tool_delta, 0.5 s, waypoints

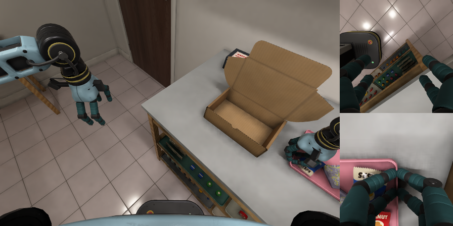R 444 522 179, 3 100 1, -70 2 71, 0, tips 19 -6 130, 19 7 131, -19 7 131, -19 -5 130. L -229 391 291, 0 100 0, 1 0 100, 78, tips 19 48 131, 19 -47 131, -19 -47 131, -19 47 131. Base. Head 1 55. Camera 1342, 0 82 58, 100 0 0

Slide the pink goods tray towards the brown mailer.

R532510498498500500500t500522487i500464471m500465473r500535473 L500500500500500500501t500500500i500500500m500500500r500500500 B500500500
